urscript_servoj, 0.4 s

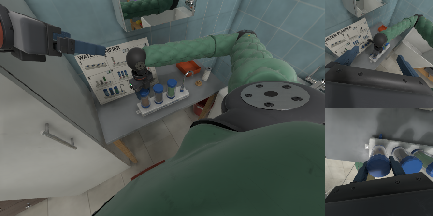R joints 62 62 -74 137 74 -93 -117, 516 -236 151, 0 0 -100, 18 -98 0, 57. L joints 115 42 -89 144 76 -44 -128, 463 -75 504, 30 -75 -59, -93 -38 0, 110. Torso joints 719. Camera 117 -46 666, 43 -34 -83, -62 -79 0
servoj([1.0849, 1.0779, -1.2923, 2.3952, 1.2996, -1.6284, -2.0503]) # right
rq_move(122) # right
servoj([2.0136, 0.7369, -1.5473, 2.5179, 1.3248, -0.7701, -2.2339]) # left
rq_move(0) # left
set_torso([0.719])

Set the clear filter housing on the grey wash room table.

servoj([1.1467, 1.0785, -1.2376, 2.4182, 1.4002, -1.6857, -2.0139]) # right
rq_move(146) # right
